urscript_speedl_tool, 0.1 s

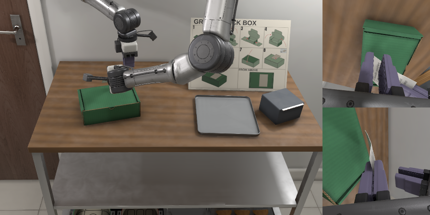R -156 740 1138, -23 50 83, -13 -87 48, 0. L -108 725 1224, 0 100 0, 26 0 -97, 12. Base. Camera 903, 1 61 79, 100 -2 0

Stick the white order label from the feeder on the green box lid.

speedl(in_tool([0.002, -0.066, 0.050, 0.00, 0.00, 0.00]), a=5) # right
rq_move(254) # right
speedl(in_tool([-0.049, 0.015, 0.038, 0.00, 0.00, 0.00]), a=5) # left
rq_move(221) # left
set_base([0.000, 0.000, 0.00])
